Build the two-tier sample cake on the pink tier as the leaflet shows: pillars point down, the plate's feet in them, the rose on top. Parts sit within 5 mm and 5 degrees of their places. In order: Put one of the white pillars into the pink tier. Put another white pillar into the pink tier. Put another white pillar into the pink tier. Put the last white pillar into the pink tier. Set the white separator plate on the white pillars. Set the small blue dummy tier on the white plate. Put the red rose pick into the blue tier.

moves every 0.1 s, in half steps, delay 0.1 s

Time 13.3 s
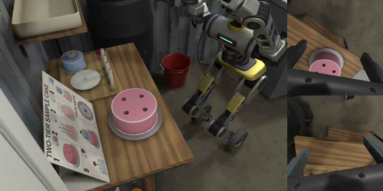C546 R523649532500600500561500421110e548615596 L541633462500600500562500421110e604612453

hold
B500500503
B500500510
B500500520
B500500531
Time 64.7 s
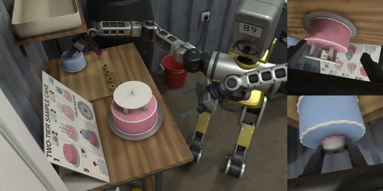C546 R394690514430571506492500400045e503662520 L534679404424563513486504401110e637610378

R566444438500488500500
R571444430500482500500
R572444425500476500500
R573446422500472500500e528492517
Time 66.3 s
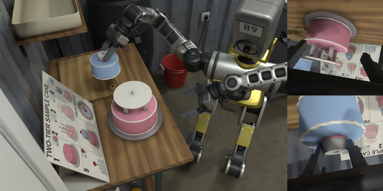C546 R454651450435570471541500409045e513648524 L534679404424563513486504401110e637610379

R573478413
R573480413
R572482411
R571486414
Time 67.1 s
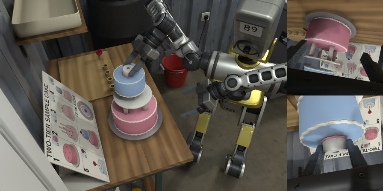C546 R482645417435570471541500409045e511622503 L534679404424563513486504401110e637610379

hold
hold
hold
R500516500
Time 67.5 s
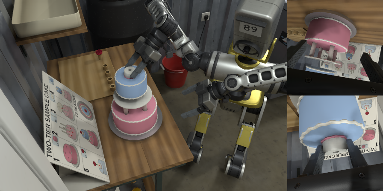C546 R483645416435570471541500409045e511621502 L534679404424563513486504401110e637610379

R501534502
R501542502
R502536499
R502522499
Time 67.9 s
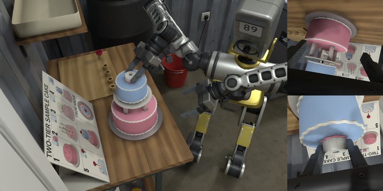C546 R483652416435570470541500409045e510623503 L534679404424563513486504401110e637610379

hold
hold
hold
R500502500500500500519
hold
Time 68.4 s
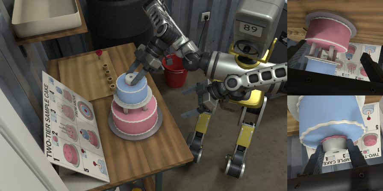C546 R483654416435570470541500409045e509624503 L534679404424563513486504401110e637610379

hold
hold
R500494500
R498474501
R497454504
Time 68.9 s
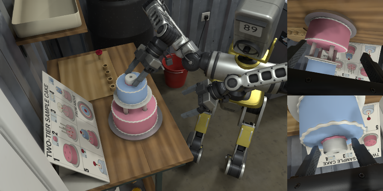C546 R483653416435570470542500409064e509624503 L534679404424563513486504401110e637610379

R491454517
R481464536
R468482562501502497500
R459498583502506495500e494560551
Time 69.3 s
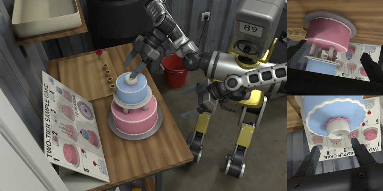C546 R481645420435570470542500409064e510625505 L534679404424563513486504401110e637610379

R455510595501512493500e500566553
R452514598502514492500e504564548
R452520598503516489500e510556542
R452524598502520487500e518546540
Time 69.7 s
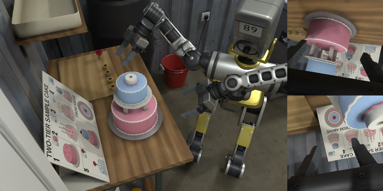C546 R472646439437574475536498407064e510639516 L534679404424563513486504401110e637610378

R455528599504522486500e526536538
R455534599504522486500
R456538596503522485500
R457542595503522485500
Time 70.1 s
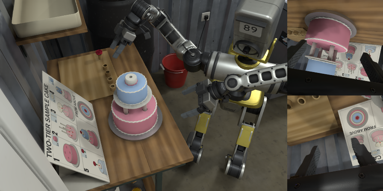C546 R462652459442580484522496403064e514648524 L534679404424563513486504401110e637610378

R459544594503522485500
R458544593503522485500
R456544594503522485500
R458544593504522486500
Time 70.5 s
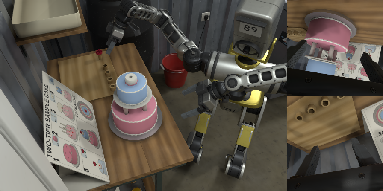C546 R453661479450587493506496400064e520652529 L534679404424563513486504401110e637610378

R458544593504520486500
R460542592502518487500
R458542593503518489500
R457542591503516489500
